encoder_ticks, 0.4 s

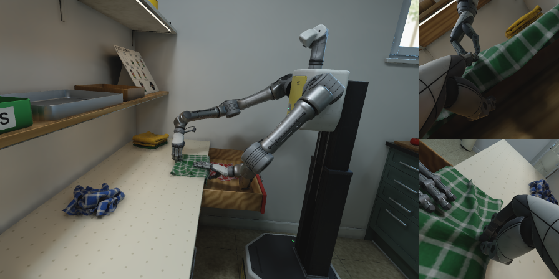R joints 56 26 -53 59 93 -63 -63, 717 -82 835, 2 3 -100, 0 100 3, 0, tips 18 45 133, 25 59 135, 6 57 135, -11 53 132. L joints 42 18 -107 77 -42 -74 126, 543 -50 737, 60 -14 -79, -77 18 -61, 89, tips 20 -55 129, 29 -155 105, 5 -165 110, -19 -157 105. Torso joints 801. Base. Camera 514 1200 1313, 2 -96 -26, -100 -4 7
2691,2342,1444,2717,3109,1336,1326,0,18,45,133,25,59,135,6,57,135,-11,53,132,2523,2249,826,2925,1571,1201,3487,89,20,-55,129,29,-155,105,5,-165,110,-19,-157,105,801,0,0,2048

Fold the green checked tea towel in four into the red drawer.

2691,2342,1444,2717,3109,1336,1327,0,18,51,130,24,53,133,6,55,134,-11,53,132,2537,2246,823,2909,1583,1213,3499,89,20,-55,129,29,-155,105,5,-165,110,-19,-156,105,801,0,0,2048
